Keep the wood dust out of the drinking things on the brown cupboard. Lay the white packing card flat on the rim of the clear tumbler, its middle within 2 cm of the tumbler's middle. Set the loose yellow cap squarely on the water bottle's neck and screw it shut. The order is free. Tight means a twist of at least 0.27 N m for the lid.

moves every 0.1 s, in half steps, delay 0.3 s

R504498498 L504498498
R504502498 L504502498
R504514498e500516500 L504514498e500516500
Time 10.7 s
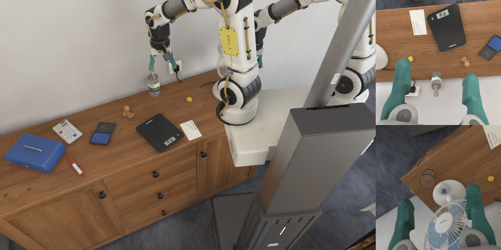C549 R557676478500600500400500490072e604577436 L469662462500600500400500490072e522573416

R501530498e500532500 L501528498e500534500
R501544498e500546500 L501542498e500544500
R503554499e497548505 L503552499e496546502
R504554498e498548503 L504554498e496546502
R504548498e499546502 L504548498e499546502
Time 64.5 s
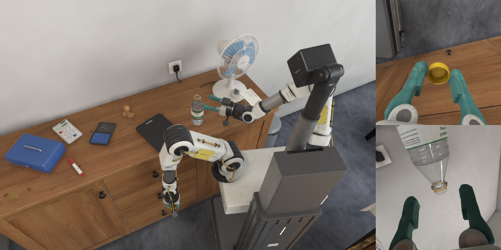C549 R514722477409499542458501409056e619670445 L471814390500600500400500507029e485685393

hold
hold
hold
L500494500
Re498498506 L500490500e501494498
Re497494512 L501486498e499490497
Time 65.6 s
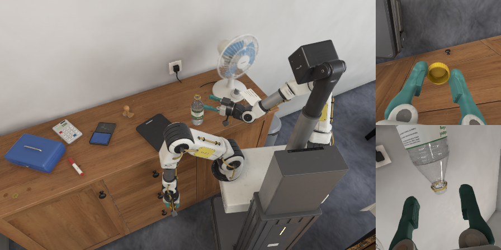C549 R514722477409499542458501409056e618669448 L471811390500600500400500507029e485682392

Re488490530 L501468498500500500497e498470499
Re488490533 L501464498e500466500
Re487490532 L502462501500500500497e499464502
Re484490532 L502458501e499460502
Re484490532 L502458501e498460499
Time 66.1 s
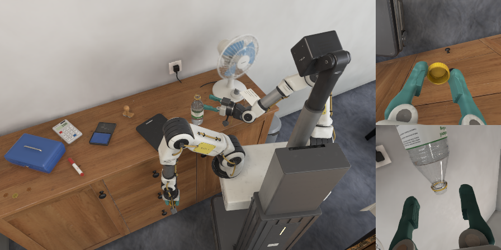C549 R514722477409499542458501409056e616666456 L471804390500600500400500508029e485674392

Re484490532 L500456500502500501497e500458500
Re483490530 L501454498502500501497e500456500
Re482490529 L501452498e503454499
Re483492527 L503452499e503454499
Re484492525 L502450501e504454500
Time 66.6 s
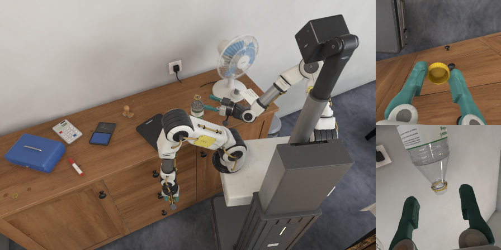C549 R514722477409499542458501409056e612663464 L471793390500600501400500507029e485663393

Re483492522 L502450501500500500497e504452500
Re483494522 L501450498500500500497e504452500
Re483494520 L501452498500500500497e503454499
Re484494518 L503456499e500458500
Re485494516 L502458501500500500497e498460499
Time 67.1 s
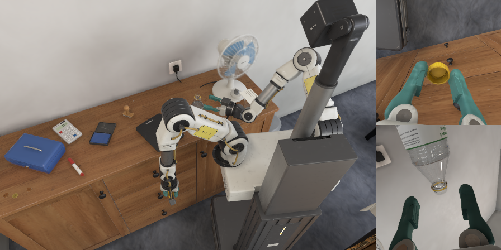C549 R514722477409499542458501409056e608661470 L471781390500600501400500508029e486651393

Re483494515 L502454501e500456500
Re484494514 L501454498500500500497e498458499
Re484494514 L501456498e497458501
Re485494512 L501458498500500500497e496460500
Re485494509 L503460499e496460500
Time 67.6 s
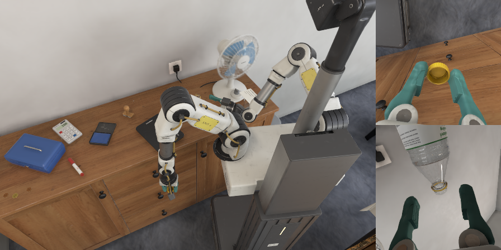C549 R514722477409499542458501409056e605659474 L471770390500600500400500507029e486642393

Re486494507 L503460499500500500497e496462500
Re487494506 L502462501500500500497e493464500
Re488494504 L500464500e494466501
Re491494503 L501470498500500500497e497472501
Re493496503 L503472499e500474500
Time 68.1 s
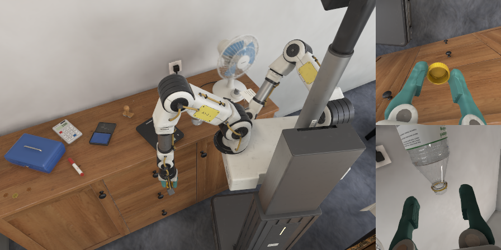C549 R514722477409499542458501409056e600658477 L471759390500600500400500507029e485629392

Re494496501 L503474499e500476500
R503496499e494496501 L503478499500500500497e500480500
Re496496500 L501482498500500500497e500486500
L500486500500500500497e500488500
L500490500e500492500
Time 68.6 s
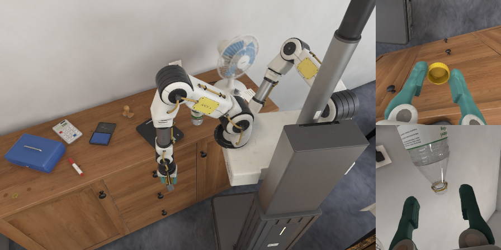C549 R514722477409499542458501409056e599657478 L471753390500600500400500508029e485624393

L503494499500500500497e500496500
L503496499500500500497e500498500
L503496499500500500497
L501498498499500502497
L501498498499500502497
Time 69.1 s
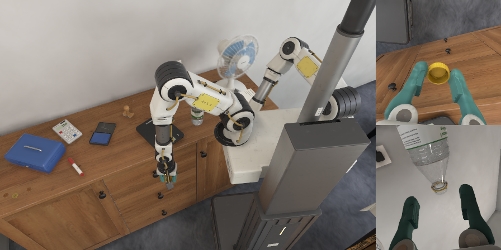C549 R514722477409499542458501409056e598656478 L471750390500600500400500508029e485621393

L502498501500500500497
R504496500 L501494503500502500497
R519488507 L495480516500502500497
R536480514500500500497 L488464530502504501497
R547474519 L480446546502506501500
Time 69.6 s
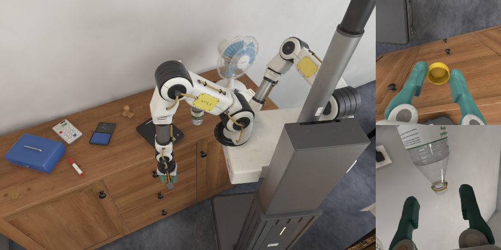C549 R514722477409500542458501409056e598656478 L471750390500600500400500507029e485621393

R551472521500500500495 L476436556500506500500
R551472521 L472430565500506500500
R549474520 L477432569501508498500
R544476516 L486432574501508498500
R536480514494500506500 L497434579501508498500
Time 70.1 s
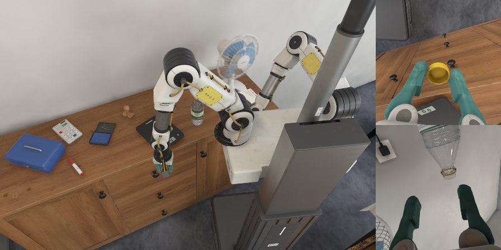C549 R522717480409500542458500409051e604650479 L467740399499600500401499511029e491613400

R521488509462500518500 L509440582502508501500
R508494503431500534500 L523446583502508501500
R503498499415500540500 L532452583501508498500
R503498499411500543500 L541458584501508498500
R501498498412498541500 L547462582501508498500
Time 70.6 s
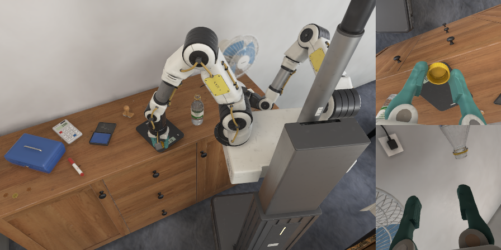C549 R532712484409500542459482411051e615645479 L465722421499600500402499519029e508604410

R502498497412498541500 L551466583501508498500
R504498498412498541500 L551466583501508498500
R504498498412500541500 L552466581502506501500
R502498497412500541500 L556470579503506499500
R502498497412498541500 L560474577501508498500
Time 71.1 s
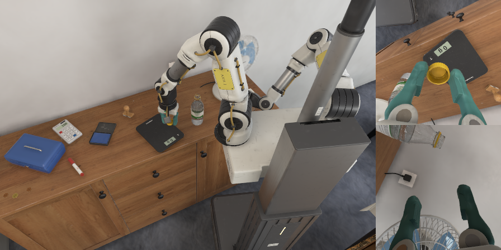C549 R532712484409499542477417449051e625652481 L475713440500600500403500525029e517601413

R501498498412498541500 L562478573501508498500
R503498499412498541500 L563482569501506498500
R504500498412500541500 L564490560501506498500
R502500497412500541500 L564494555501506498500
R501498498412500541500 L567498550500506500497
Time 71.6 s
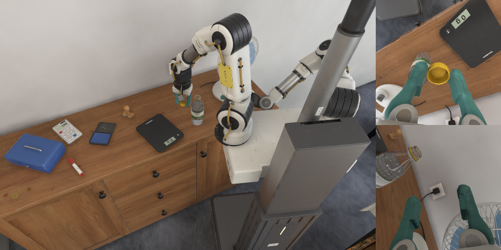C549 R532712484409500542512404524051e637663481 L489706460500600500405500531029e524600415

R501498498411498543500 L570502550503506499497
R501498498411498543500 L572504546503508499497
R501498498421500537500 L572506544501506498497
R501498498450500522500 L570506543500506500497
R501498498480500509500 L566508538501506498497
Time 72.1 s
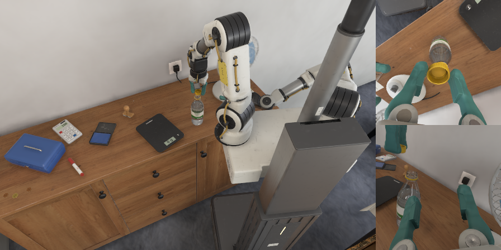C549 R532712484409500542539459583051e648678477 L505705475499600500407500536029e524601419

L553512532501506498497e482512531
L541518524501504498497
L525524513500502500497
L513526506502500501497
L504516500503500499497
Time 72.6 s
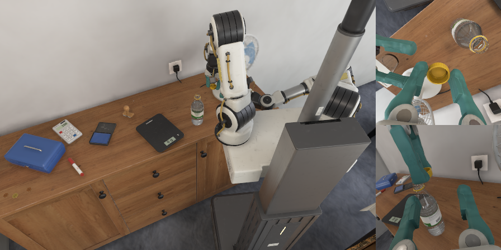C549 R532712485409500542542500591051e652686473 L522707485500600500409500541029e522603427

hold
R500498496 L499498497500500500497
L499498497500500500497
L501498498500500500497
L501498498500500500497
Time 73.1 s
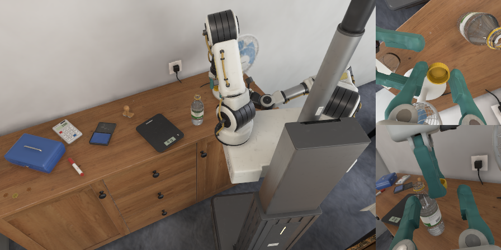C549 R532712484409500542542500591051e652686473 L526712487500600501409500542029e519605431

R497498501500500500497 L501498498500500500497
R487498506 L499498497500500500497
R475498510500500500495 L499498497500500500497
R469498511 L499498497500500500497
R469498511 L501498498500500500497
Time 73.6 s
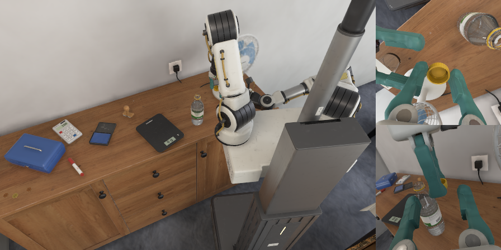C549 R532712485409500542542500591051e651686473 L526712487500600500409500542029e519605431

R475498510500500500496 L501498498500500500497
R481498507 L501498498500500500497
R491498503 L501498498500500500497
L501498498500500500497
L501500498500500500497
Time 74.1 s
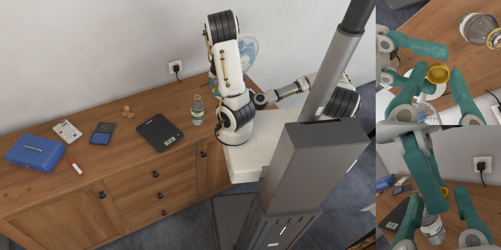C549 R524712488409500542542500591042e645687476 L526712487500600500409500542029e519605431

R501498498500500500484 L501500498500500500497
L501498498500500500497
hold
hold
hold
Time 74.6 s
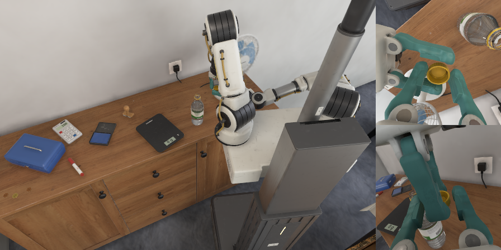C549 R523712488409500542542500591028e644688476 L526712487500600500409500542029e519605432

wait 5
R502498497502500501493
hold
hold
R499498497500500500504
hold
hold
L501498498502500501514
hold
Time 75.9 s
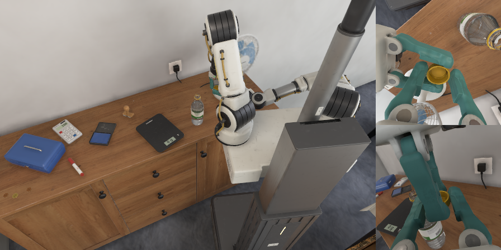C549 R523712488409499542542500591027e644688476 L526712487500600500409500542029e519605432

hold
hold
hold
hold
hold
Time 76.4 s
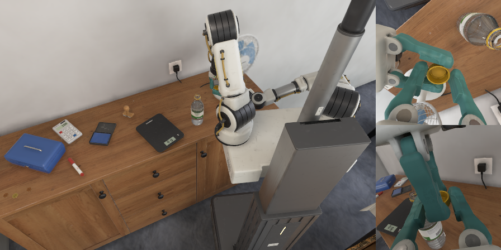C549 R523712488409499542542500591027e644688476 L526712487500600500409500542043e519605431

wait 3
L501494498
L501476498
L499456497
L500448496
L502452497
L502472497
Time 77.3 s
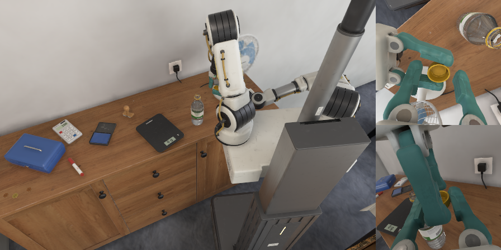C549 R523712488409499542542500591027e644688476 L526709488500600501409500542043e521603428

L501490498
hold
hold
hold
hold
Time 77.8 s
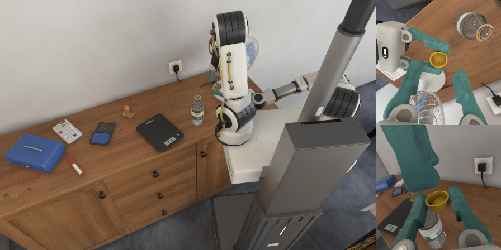C549 R523712488409499542542500591027e644688476 L526701487500600501409499542043e524602424

hold
L500498496
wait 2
L497498498
L476498497
L451498495500500500504
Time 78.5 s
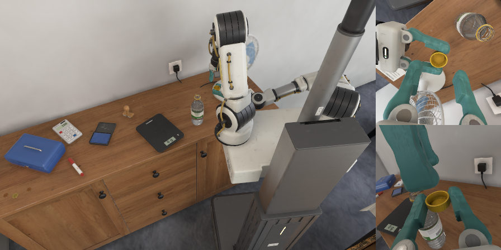C549 R523712488409499542542500591027e644688476 L526701487500600501409500542043e524602424

L427498491
L412498489500500500505
L405498489
R501500498507500497500 L411498490500500500507
R501500498541500481500 L429498492
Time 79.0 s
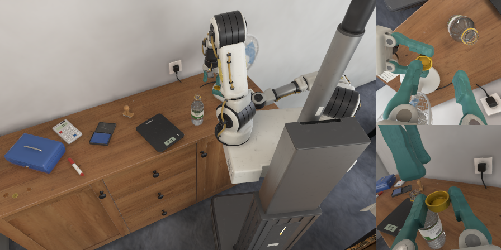C549 R523712488409499542542500591027e644688476 L514701486500600500409500542043e521602423

R501498498575500465500 L448498493500492500500
R501498498595500456500 L473498494502458501500
R501498498600500455500 L492498497499418502500
R501496498601502453500 L503496499499396502500
R503496499600502455500 L504498498500392500500
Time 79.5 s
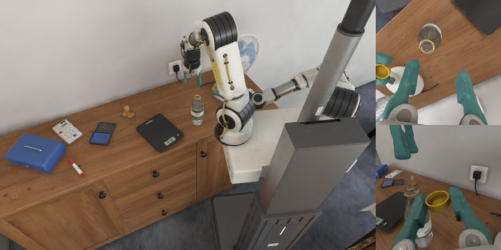C549 R523712488409499542539462584027e640678480 L495701485501600500407501537050e516603424

R501498498599502454500 L502498497500392500500
R501498498599500454500 L501498498500392500500
R501498498601500453500 L501498498500392500500
R501498498600502455500 L501498498500392500500
R501498498600502455500 L502498497500392500500e499500502
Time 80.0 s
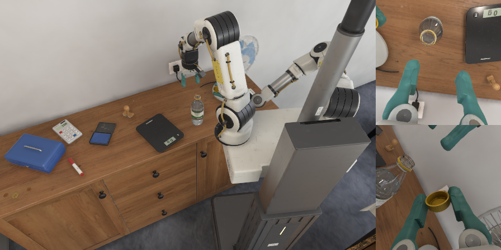C549 R523712488409499542509402517027e628661483 L495701484500600500414500449050e519603425

R501498498599502454500 L501498498500392500500
R499498497601502453500 L501498498500392500500
R501498498600502455500 L503498499500392500500
R501498498600502455500 L504498498500392500500
R499498497593502455500 L502498497500392500500
